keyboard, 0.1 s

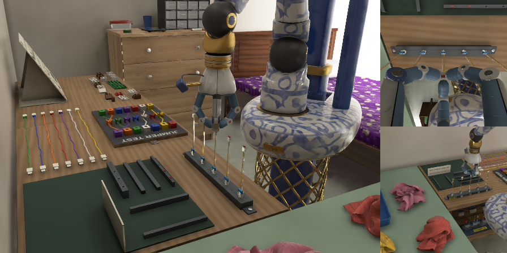R 64 295 764, 0 100 0, 7 0 100, 12, tips 0 -15 133, 12 7 133, -12 7 133. Camera 430, 0 36 93, 100 -1 0

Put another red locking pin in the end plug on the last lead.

> a12 r4 w1 x1 thumb 0 1 0
